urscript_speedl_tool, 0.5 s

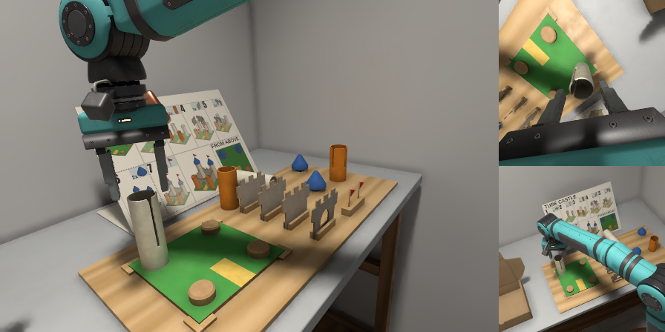R -180 158 404, 0 100 0, -94 0 -33, 60. Camera 313, -2 32 95, 100 7 0

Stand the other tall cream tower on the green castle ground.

speedl(in_tool([-0.109, -0.124, -0.015, -0.02, -0.14, -0.29]), a=5)
rq_move(93)
